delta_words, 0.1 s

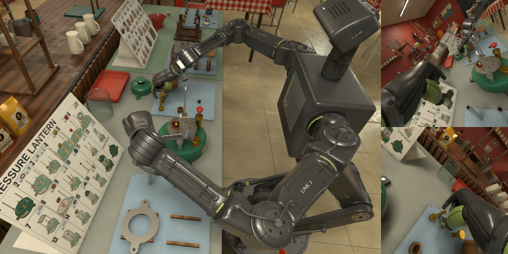R -97 729 914, -8 100 -1, -100 -8 -6, 10, tips 15 29 124, 16 65 124, 6 43 74, -10 40 65, -21 39 59. L -107 564 526, -11 92 37, 28 38 -88, 24, tips 15 -20 124, 15 -74 125, 7 -44 74, -10 -40 66, -21 -39 60. Base. Camera 808, 4 71 71, 100 -5 0

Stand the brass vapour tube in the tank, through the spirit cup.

R right 0 close 4t500503500i500497500m500500498r500500498l501500499 L right 0 close 1t500500500i500499500m500500500r500500500l501500500 B500500500
